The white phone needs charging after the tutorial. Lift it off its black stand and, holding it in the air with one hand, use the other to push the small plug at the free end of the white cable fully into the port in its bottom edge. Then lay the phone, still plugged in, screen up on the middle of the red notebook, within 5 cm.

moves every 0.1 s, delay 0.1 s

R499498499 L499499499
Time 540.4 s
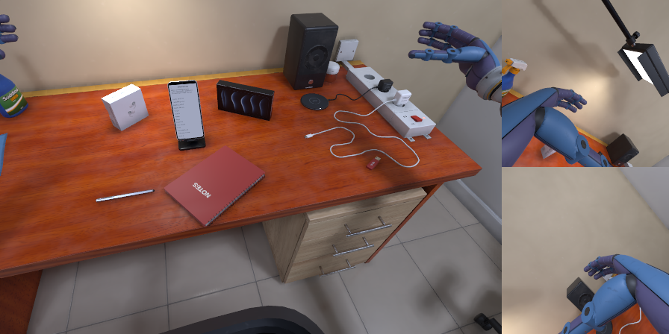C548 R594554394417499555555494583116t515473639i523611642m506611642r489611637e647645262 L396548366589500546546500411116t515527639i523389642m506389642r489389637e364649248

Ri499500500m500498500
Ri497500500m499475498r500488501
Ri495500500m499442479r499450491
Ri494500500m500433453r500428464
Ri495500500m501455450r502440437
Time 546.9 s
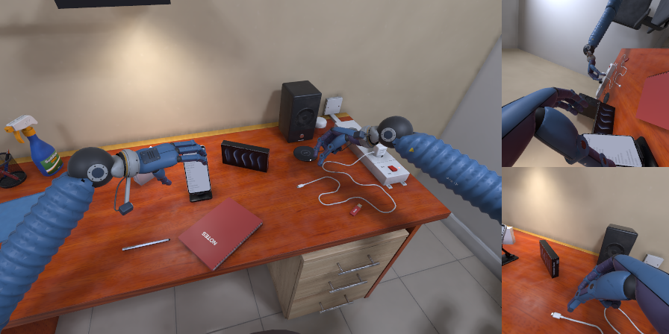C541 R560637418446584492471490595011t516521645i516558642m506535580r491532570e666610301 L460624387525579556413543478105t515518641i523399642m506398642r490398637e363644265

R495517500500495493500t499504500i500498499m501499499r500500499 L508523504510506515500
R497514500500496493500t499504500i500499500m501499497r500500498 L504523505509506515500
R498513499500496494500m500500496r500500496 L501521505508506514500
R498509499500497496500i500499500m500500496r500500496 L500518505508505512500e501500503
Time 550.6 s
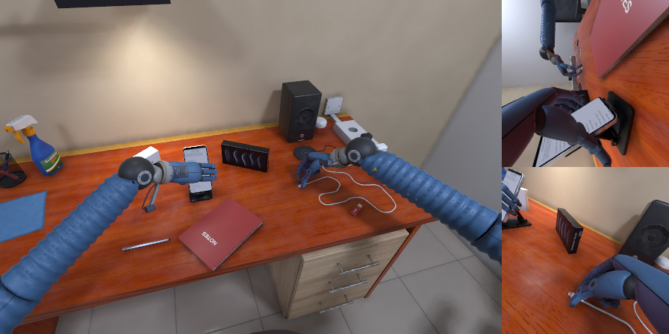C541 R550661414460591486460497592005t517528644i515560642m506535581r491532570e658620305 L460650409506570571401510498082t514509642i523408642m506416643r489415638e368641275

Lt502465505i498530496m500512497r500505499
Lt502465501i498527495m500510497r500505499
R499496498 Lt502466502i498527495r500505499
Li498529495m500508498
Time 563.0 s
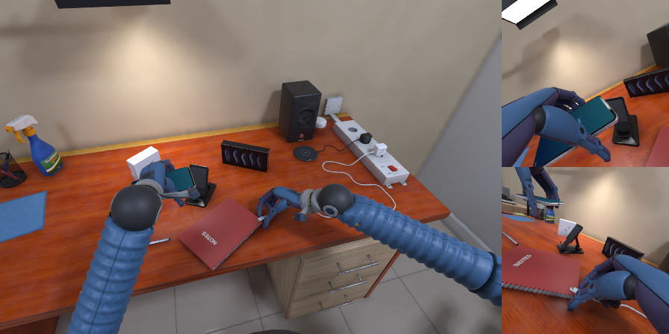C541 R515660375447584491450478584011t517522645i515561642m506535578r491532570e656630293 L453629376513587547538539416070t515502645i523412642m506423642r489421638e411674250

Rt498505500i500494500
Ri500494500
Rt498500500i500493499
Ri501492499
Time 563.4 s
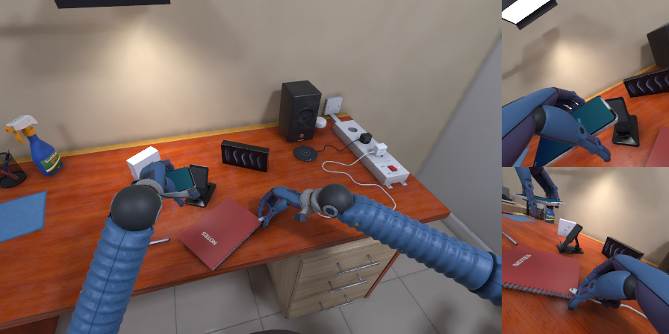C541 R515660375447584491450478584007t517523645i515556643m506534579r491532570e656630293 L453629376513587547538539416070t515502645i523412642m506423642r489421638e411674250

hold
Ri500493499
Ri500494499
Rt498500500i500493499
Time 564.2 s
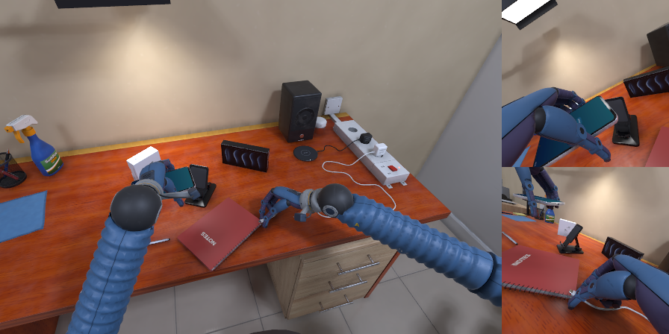C541 R515660375447584491450478584001t518525645i515548642m507535578r491532567e656630292 L453629376513587547538539416070t515502645i523412642m506423642r489421638e411674250

Rt500542493i507466478m500500496r500501496
Rm500500496
Rt500541492r500501497
Rm500500496r500501497
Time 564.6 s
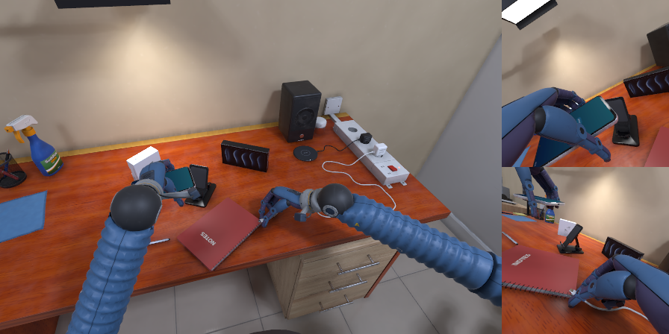C541 R515660375447584491450478584000t518527645i515548642m506535575r491533563e656630293 L453629376513587547538539416070t515502645i523412642m506423642r489421638e411674250

hold
Rm500500496r500501497
hold
R499498499
R499496499m500500496r500501499
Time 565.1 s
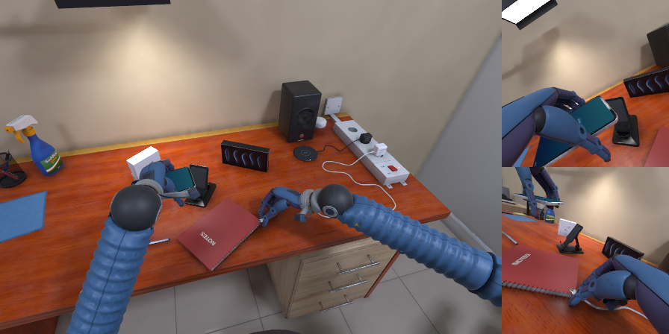C541 R515661375447584491450478584000t518528645i515549643m506536572r491535559e656630292 L453629376513587547538539416070t515502645i523412642m506423642r489421638e411674250

R499493500t499536494i506467479
R499488502502501500500t499527497i505473485r500502498
R498483507503501499500t498518499i503480490m501501496 L501498499e498499502
R495480511505502498500t499516499i503482491 L503499500t501472502i498529495r501505499e493497504
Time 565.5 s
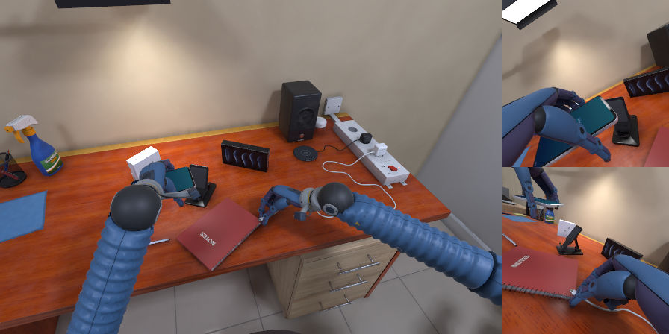C541 R515658376447585493451477584000t517527644i515549643m506536570r491536557e656630293 L453629376513587547538539416070t515502645i523412642m506423642r489421638e410674250

R491477515507503498500r500500501 L507501503e488494508
R489476517508503498500m500501496r500499501 L513504505499500500500e492494511
R489474519509503497500 L520506507498500500500e503497513
R489474520510503497500 L525507509e500494517
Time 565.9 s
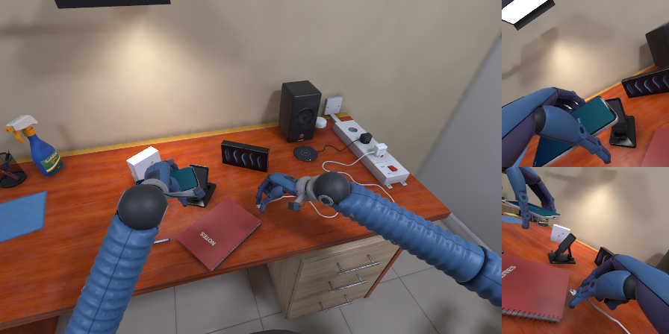C541 R511649383450586503453470583002t517527644i516549643m507537569r491536557e650634298 L457631378513588546538538416072t515504644i523412642m506423642r490421637e408672254

R489474520510504497500 L527507510499500499500e496492520
R488474519509504498500 L526507510498500499500e490489523
R488475518509504498500 L526508510e494490523
R490477517509503498500 L524506509499500500500e498491520
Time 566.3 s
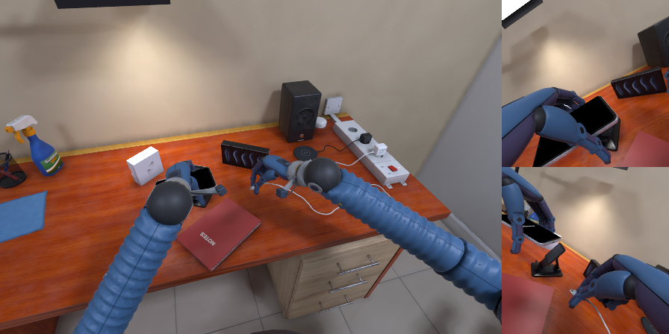C541 R507639393453587517456461581002t517527644i516549643m507538568r491536557e641639305 L468635383514589544538536415072t515505644i523412642m506423642r490421637e405668263

R492482513507503498500 L520505507499500499500e499492517
R495486510505502498500 L514502505499500499500e495492515
R496492505503501499500 L507502502e495494510
R497495501 L502498500
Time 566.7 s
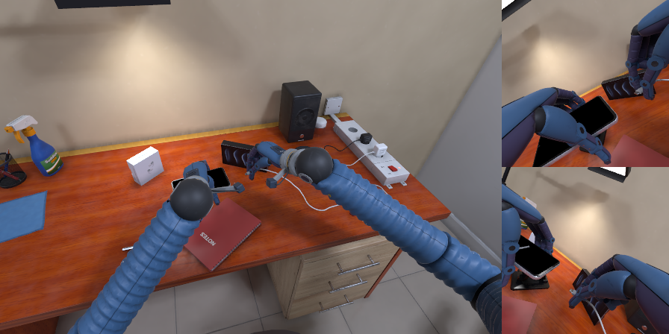C541 R505633399456586526458455579002t517527644i516549643m507538568r491536557e637640308 L476638386514589542539535414072t514505644i523412642m506423642r490421637e405666268

hold
hold
hold
R498499498499500502500
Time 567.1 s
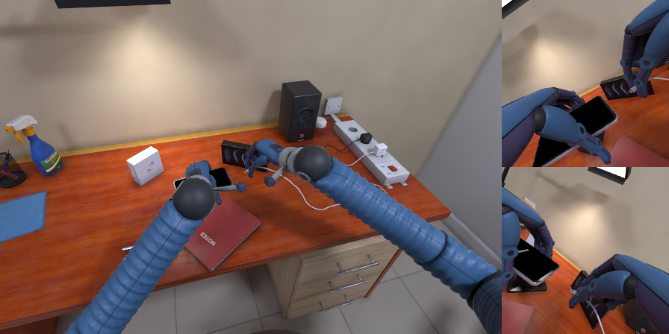C541 R504632399457586527458454578002t517527644i516549643m507538568r491536557e636641309 L477638386514589542538534414072t514505644i523412642m506423642r490421637e404665269

R496501497498501506500
R492503496496502510500 Lt502470504i498529496r500504499
R489504495494502513500
R488506494494502515500
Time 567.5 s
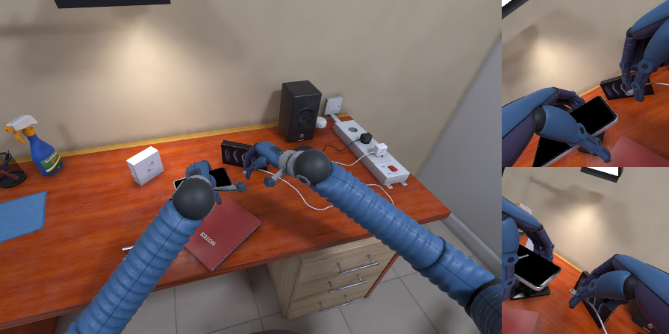C541 R501633398448582524464454581002t517527644i516549643m507538568r491536557e635644306 L477638386514589542538534414069t515501646i523412642m506423642r490421637e404665269

R488506494494502515500 Lt502473502i498530495m500504499r500505499
R487505494494502513500 L500498499
R488503494496502510500
R489501494498501506500
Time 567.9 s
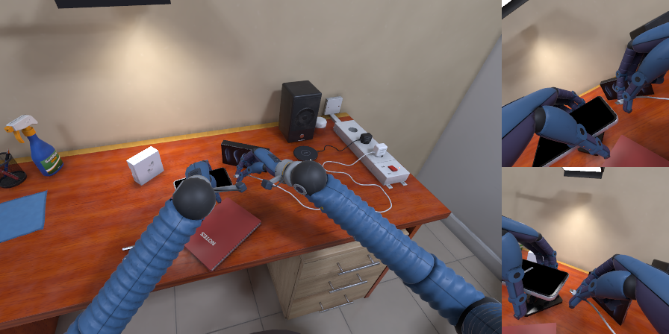C541 R495635396433572518476455586002t517527644i516549643m507538568r491536557e629652299 L477638386514589542538534414066t515499647i523413642m506424642r489422637e404665269

R491500495
R493498496
R495498497t500517499i503481490m500499498
hold
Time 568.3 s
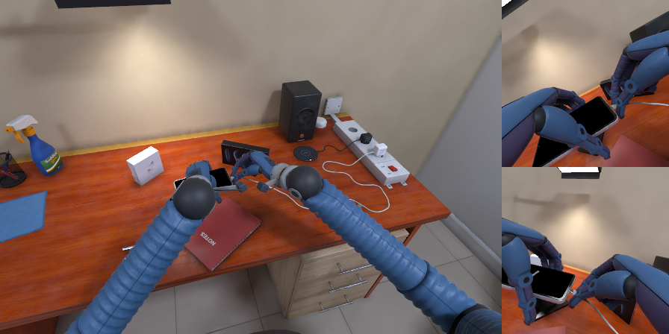C542 R489637395431570518477456587002t517527644i516549643m507538568r491536557e623656297 L473639386514589542539534414066t515499646i523413642m506424642r489422637e402666269

hold
hold
hold
Rt501518499i498480490 Lt501474501
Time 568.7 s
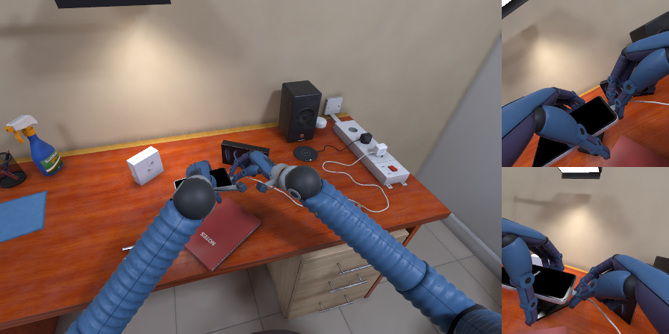C542 R488637395431570518477456587002t517527644i520549643m506537568r491536557e622656297 L473639386514589542539534414066t515500646i523413642m506424642r489422637e402666269

hold
R500496499t502518499i501481490
R500495498e497502499 Lt501471503i498529495m500502499r500503500
R500494498e497502499
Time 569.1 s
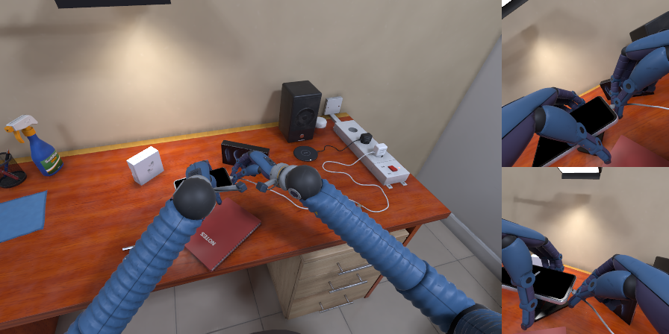C542 R489636395431570518477455587001t518527644i514549643m507537567r491536557e622656297 L473639386514589542539534414072t515505644i523412642m506424642r489421637e402666269

R499494498e499500501
R500494499
R500495498t499517499
R500496498
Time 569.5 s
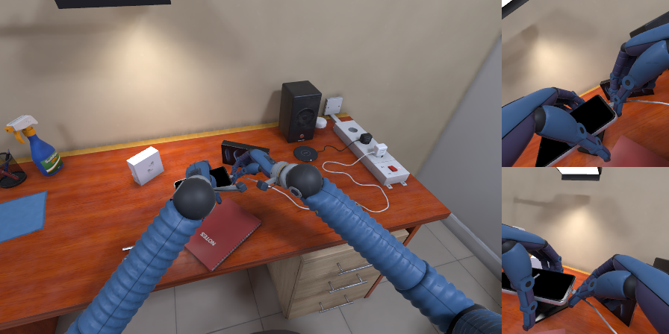C542 R489635394431570518477456587001t519527644i514549643m507537567r491536557e622657297 L473639386514589542539534415070t515502645i522413642m506423642r489420637e402666269

hold
Rt498517499i504481491
R499498499
hold
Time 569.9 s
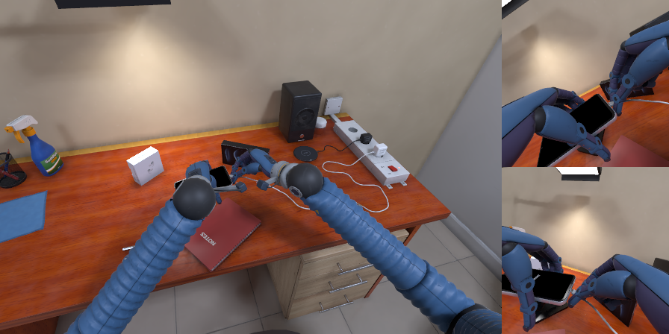C542 R489634394431570518477456587001t519527644i516549643m507537567r491536557e622656298 L473639386514589542539534414069t515502645i522413642m506423641r489420637e401666269

hold
hold
hold
hold
Rt499512500i499485493
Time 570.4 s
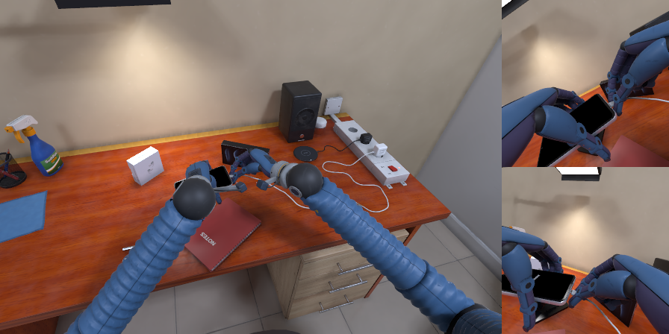C542 R489634394431570518477456587001t518527644i518550643m506537567r491536557e622657298 L473639386514589542539534414069t515502645i522413642m506423641r489420637e401666269

Rt499508500i499488494
Rt500506500i500491496
Rt499504500i501493497m501500500r500499501
R499497499t499503500i501494498m500499502r500499503
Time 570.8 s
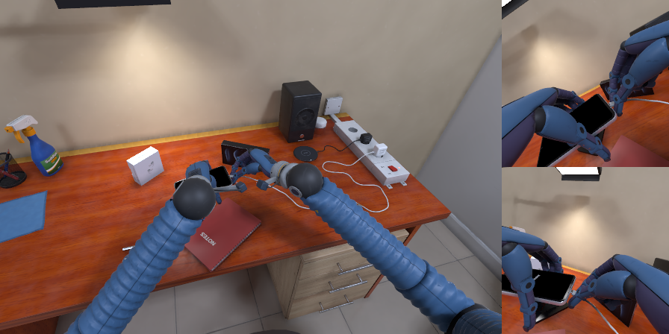C542 R489634394431570518477456587002t518526644i515550643m506537567r491536557e622656298 L473639386514589542539534414069t515502645i522413642m506423641r489420637e402666269

R499496498t499503500i501495498m500499503r500498504
Rm500499504
R500497498r500499503
Lt500473503i499528496m500503501r501505499
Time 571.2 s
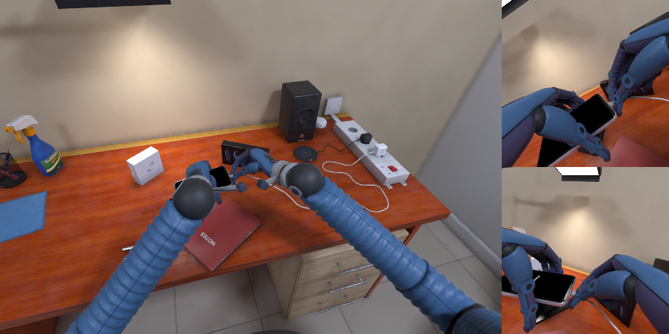C542 R489634394431570518477455587003t518525644i515550643m507535569r491534561e622656298 L473639386514589542539534415069t515502645i522413642m506423641r489420637e402666269

hold
R499498499
Rt498503500i500495498m500499503 Lt500475501m500504499r500505499
Rr500499501
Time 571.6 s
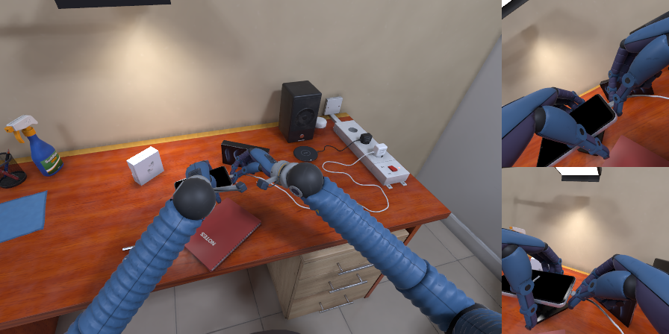C542 R489634394431570518477456587003t518525644i515550643m507535570r491534563e622656298 L473639386514589542539534415066t514500646i523414642m506424643r490421637e401666269

Rm500500504
R500497499t499503500r500499501 Lt502472503m500502500
R500496499r500500501
R499495498
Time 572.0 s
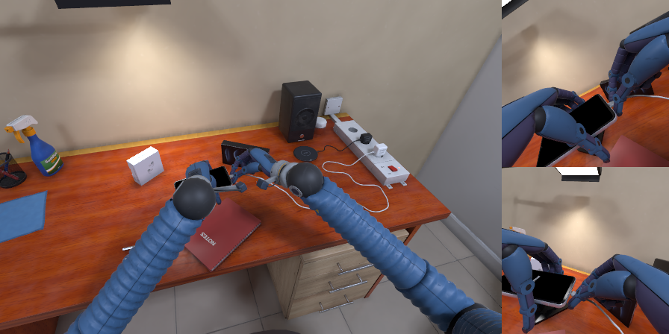C542 R489633394431570518477456587003t517525644i515550643m506535571r491532564e622656298 L473639386514589542539534415066t514500646i523414642m506424642r490421637e402666269

R499496498m500500503r500500501 Lt502475502m500504499
hold
hold
Rt499507500i501491496
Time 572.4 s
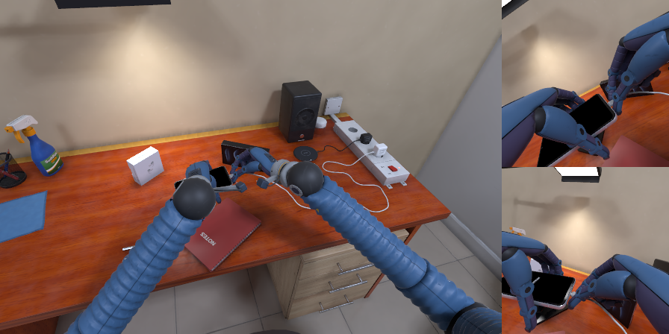C542 R489633394431570518477456587003t517525644i515550643m506535572r491532565e622656298 L473639386514589542539534415065t514499646i523415642m506424642r490421637e402666269

Rt499513500i502486494m500500501r500501499
Rt499519499i503481491m500500498r500501497
Rm500501497r500501497
Rm500501496r500501497
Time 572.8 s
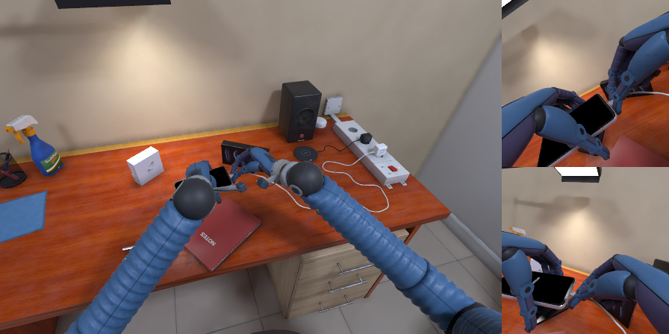C542 R489633394431570518477456587001t517526645i515549642m506535571r491533564e622656298 L473639386514589542539534414066t514500646i523415642m506424642r490421637e402666269

Rr500501497
Rm500501497r500501497
hold
Rm500500497r500501498
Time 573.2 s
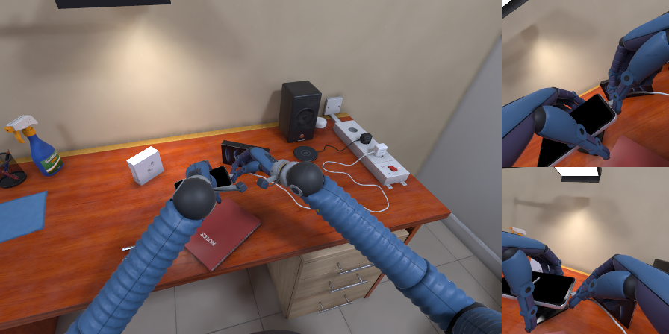C542 R489633394431570518477456587002t517526645i514549643m506537568r491535559e622656298 L473639386514589542539534415066t515500646i523415642m506424642r490421637e402666269

R500498499
R502498500
R504498501
R505496501501498500500
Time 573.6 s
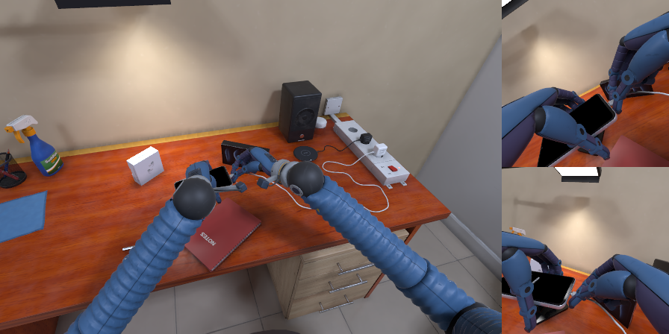C542 R489633394431570518477456587002t517526645i514549643m506537567r491536558e622656298 L473639386514589542539534415066t514500646i523415642m506424642r490421637e402666269

R505495501503496501500
R504494500505494501500
R502494499505494500500
R501494499504496500500
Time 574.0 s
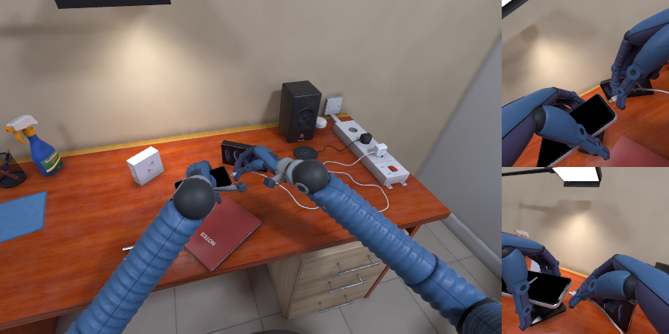C542 R491632395429569517473452584001t517526645i514549643m506537567r491536558e628652300 L473639386514589542539534414066t514500646i523415642m506424642r490421637e402666269

hold
Lt503473502m500502500r500504500
hold
hold
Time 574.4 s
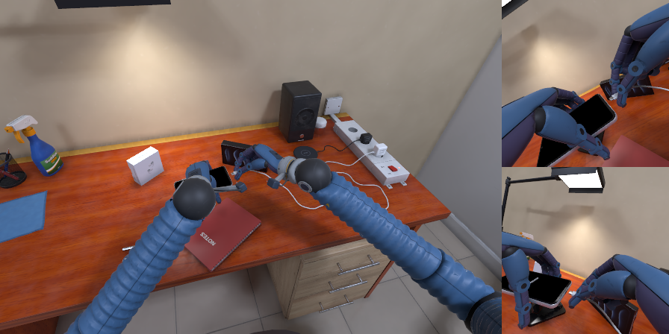C541 R495630394429568517471449581001t517526645i514549643m506537567r491536558e634648300 L477638386514589542538534414065t515499646i523415642m506424642r490421637e404665269

R498499498503500498500
R497499497507500496500
R496499497509501495500
R496499497508501496500
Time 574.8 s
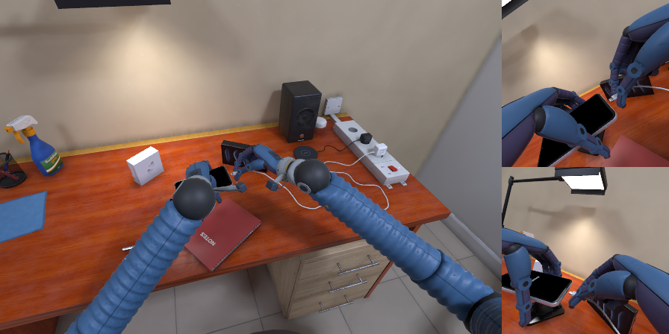C541 R495630394431569520469446579001t517526645i514549643m506537567r491536558e633648300 L477638386514589542538534414065t516499647i523414642m506424642r489421637e404665269

R498499497505501497500
R499498498502500499500
Lt500474501m500503499
hold
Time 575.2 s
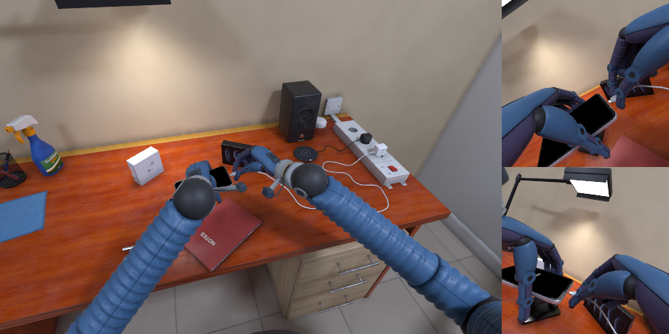C542 R491631394434570526467442574001t517526645i514549643m506537567r491536558e629651300 L473639386514589542539534414065t516499647i523414642m506424642r489421637e401666269

hold
R499498499502499500500 Lt501472503i498526496m500502500
R498497499504499500500t498517499i504481491
R498497499503499500500
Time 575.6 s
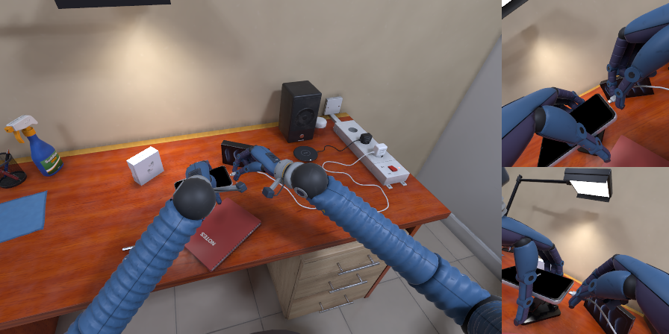C541 R494630394433570527467440573001t517526645i514549643m506537567r491536558e632650299 L477638386514589542538534414066t515500646i523414642m506423642r489421637e404665269

R497498499 Lt501474501i498526496m500503499
R497498498
R496498497501501499500
R495498496t501517499 Lt502472503
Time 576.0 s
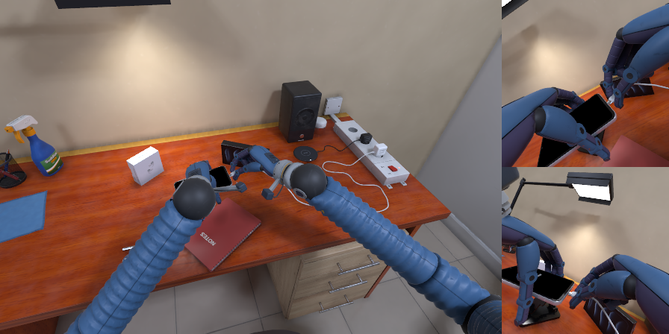C541 R493630394433569528467439572001t515527644i518549643m506537567r491536558e631650299 L477638386514589542538534414069t514502645i522414642m506423642r489420637e404665269

R494498496501501499500t502521499i500477488
R494498495501501499500t503526498i501474486
R494498495501501498500t505530497i502471483 Lt503474502i499526496
Rt506534495i503467480
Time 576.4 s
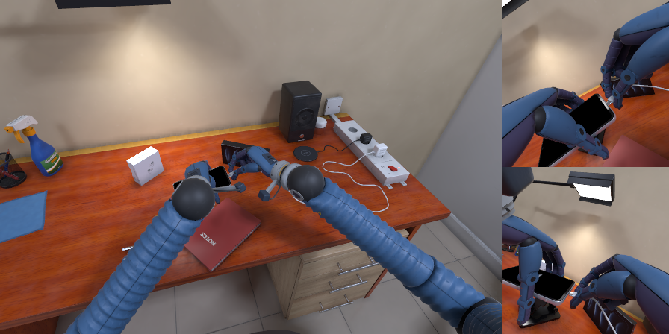C542 R488630394435570529467439572001t514527645i518549643m506537567r491536558e626653299 L473639386514589543539534415065t513499646i522415642m506424642r489420638e401666269

Rt506538494i506465478
Rt506540493i507464477
Rm501500499
Lt505474502
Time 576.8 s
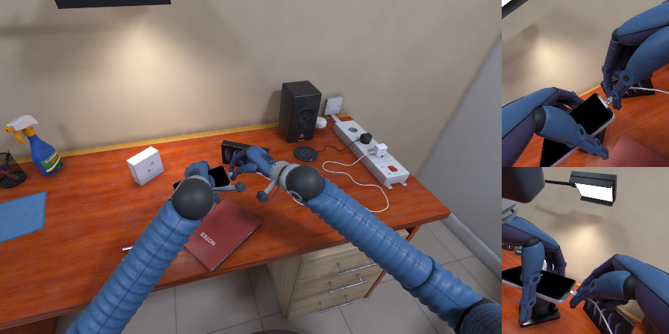C542 R488630393436571530466439571000t515528644i515549643m506537567r491536558e626653299 L473639386515589543539534415065t513499646i522415642m506424642r489420638e401666269

R497499499499499501500
R499500500498498503500
R501501501498498503500 L502498499
R503500502499499502500
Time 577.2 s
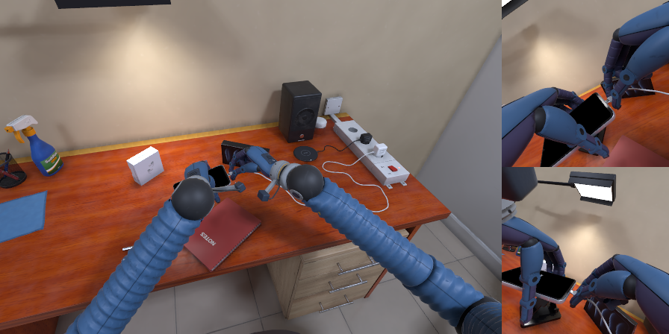C542 R488631394434570528466439572000t516529644i515550643m507537567r491536558e627652300 L473639386515589543539534415064t514498647i522415642m506424642r489420638e401666269

R503498502
R502497501
R501497501t500529497i506468482m500500498r500501499
R500497500t498520498i505475487m500501497r500501498
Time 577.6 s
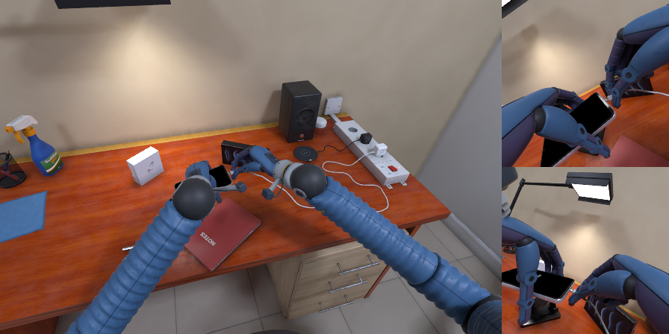C541 R493630394433569527467439572000t520530644i515550643m507537567r491536558e632649299 L477638386515589542539534414064t516498647i523415642m506424642r489421637e404665269

Rt497513499i504480490m500500498r500501499
Rt496513499m500500499
Rr500500501 Lt500474501m499502500
hold
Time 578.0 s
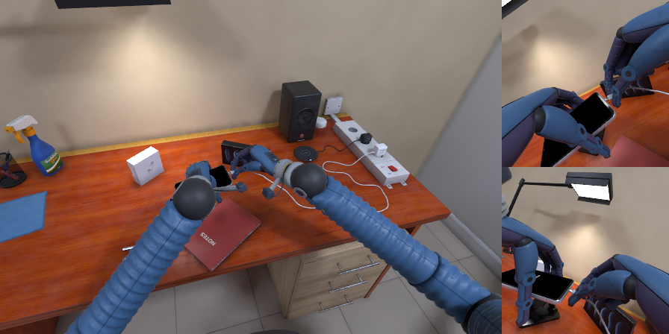C542 R490630395433569527467439572001t518527644i519550643m507537565r491537557e629650300 L473639386514589542539534414064t516499647i523415642m506424642r489421637e401666269

Rt500516500r500499501
hold
Lt501472503i499525497
hold
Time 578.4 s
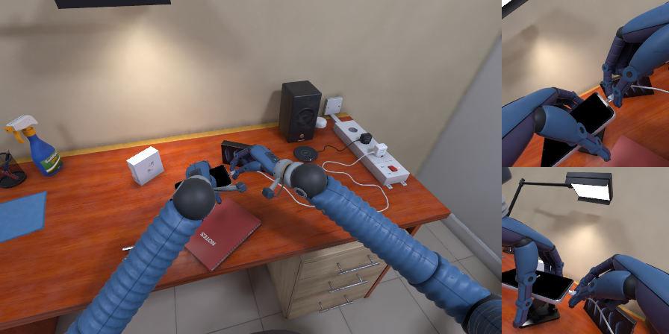C542 R490630395433569527467439572001t517527645i519550643m507537565r491536558e629650300 L473639386514589542539534414068t515502645i523415642m505423642r489420637e401666269

Rt502517499i499480490m500500501
hold
hold
hold
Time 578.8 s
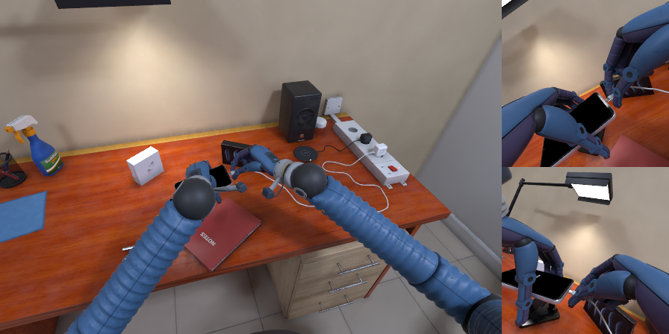C542 R490630395433569527467439572001t519527645i517550643m507537566r491536558e629650300 L473639386514589542539534414065t515499646i523415642m505423642r489420637e401666269

hold
Lt500474502m500503500
hold
hold
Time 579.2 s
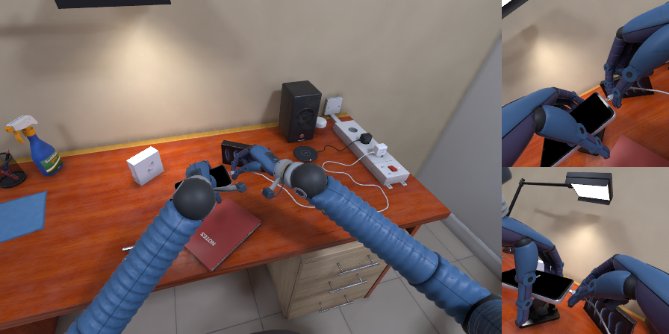C542 R490630395433569527467439572001t519527645i516549643m507537566r491536558e629650300 L473639386514589542539534414065t515499646i523415642m505423642r489420637e401666269

R499498499502500499500t499513499i501484493
R499498498503501497500t499511499i501486494
R498497497505502495500t499509499i501487494
R498496497506503494500t499508500i502488495
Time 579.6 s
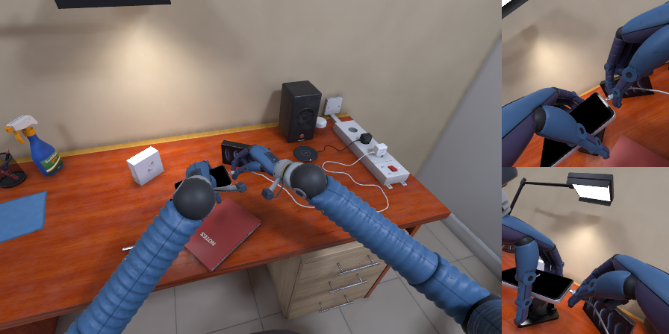C541 R493629395434570529466438571001t519527645i515550643m507537566r491536558e632650299 L477638386514589542538534414065t515499646i523415642m505423642r489420637e404665269

R498496498506503494500i502489495
R499497498504502496500t498507500
R499498499502501498500i501490496
R500498499501500499500t498507500
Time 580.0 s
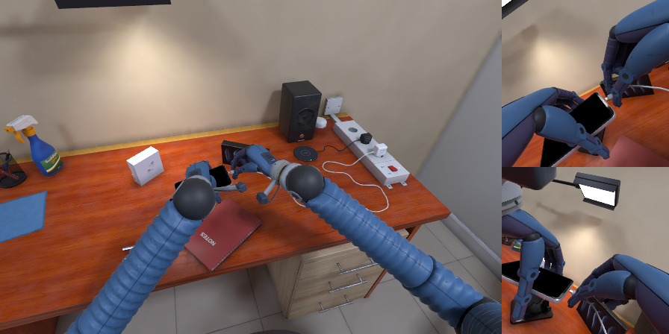C542 R490630395441572536464436567002t519526645i515550643m507537566r491536558e626653300 L473639386514589542539534414065t515499646i523415642m505423642r489420637e401666269

hold
Rt498507500
hold
R498498498t498506500i502491496
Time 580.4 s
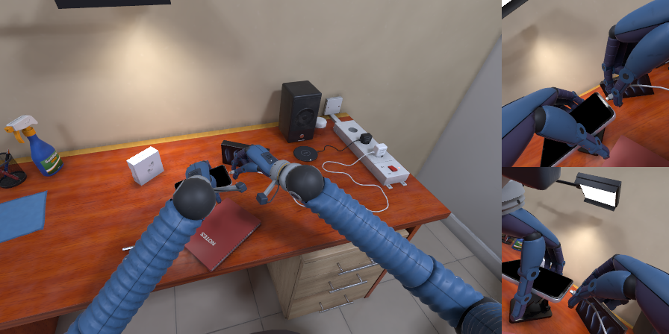C542 R490630395441572537463436567002t518526645i514550643m507537566r491536558e626653300 L473639386514589542539534414065t515499646i523415642m505423642r489420637e401666269

R498498497499501499500
R498499497498501499500r500500501
R498499498
R498498498
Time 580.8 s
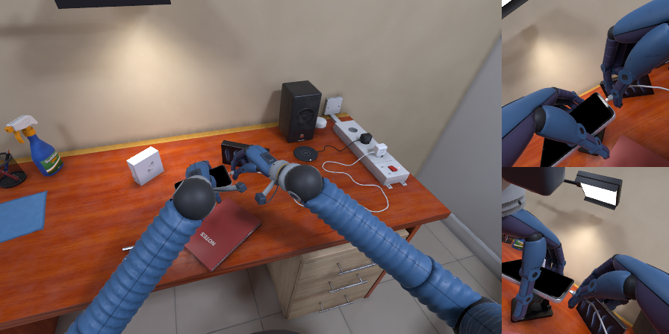C542 R489630394442573536463437569002t518526645i515550643m507537566r491536558e625653300 L473639386514589542539534414065t515499646i523415642m505423642r489420637e401666269

hold
R498498497
hold
R499498497501500499500
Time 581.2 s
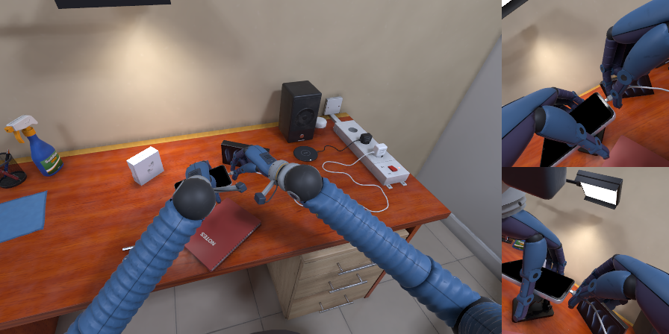C542 R489630394442573536463437569002t518526645i515550643m507537566r491536559e625653300 L473639386514589542539534414065t514499646i523415642m505423643r489420637e401666269

R499498497501499498500t498508500i501489495
R498498498500498497500t498506500i501490496
R497498498500498497500
R496497498501498496500
